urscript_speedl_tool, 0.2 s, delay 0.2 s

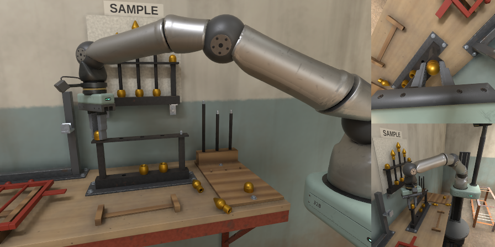R -258 150 605, 0 100 0, -83 0 55, 26. Base. Camera 312, 0 19 98, 100 1 0

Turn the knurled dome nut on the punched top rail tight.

speedl(in_tool([0.000, 0.000, 0.000, 0.02, 0.04, 1.89]), a=5)
rq_move(172)
set_base([0.000, 0.000, 0.00])
